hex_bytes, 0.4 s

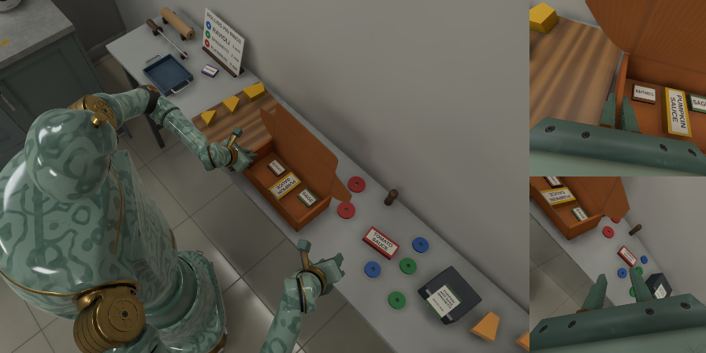R 163 992 280, 46 70 55, 78 -61 12, 40. L -51 1156 700, 55 70 46, 64 0 -77, 9. Base. Camera 1227, -1 88 47, 100 1 0

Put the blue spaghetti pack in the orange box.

800800800800800800A2D74387B7468967FE76FC9E800800800
